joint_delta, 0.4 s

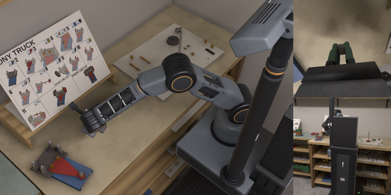R joints -53 43 85 -39 57 61, 460 366 84, 44 -30 -85, 18 -90 41, 17. Torso joints 505. Base. Camera -237 817 1186, 44 -48 -76, -73 -68 0

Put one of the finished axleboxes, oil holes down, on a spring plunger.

R492494497471456251483 B500500500
